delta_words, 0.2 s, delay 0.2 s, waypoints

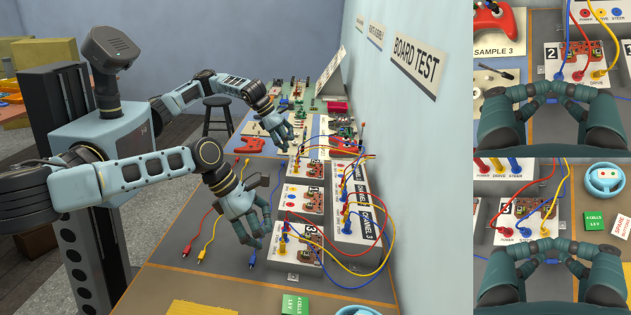R 55 456 573, 58 81 -12, -21 1 -98, 0, tips 19 -4 109, 19 8 109, -19 17 131, -19 -17 131. L 179 455 1067, 57 80 -18, -29 0 -96, 0, tips 19 4 109, 19 -8 109, -19 -17 131, -19 17 131. Base. Camera 539, -1 43 90, 100 1 0

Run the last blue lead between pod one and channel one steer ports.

R right 3 down 9 near 2 cw 1 tipleft 1t500501498i500497498m500500500r500500500 L right 4 down 8 near 1 tipaway 1 tipleft 1 open 1t500499499i500503499m500500500r500500500 B500501500
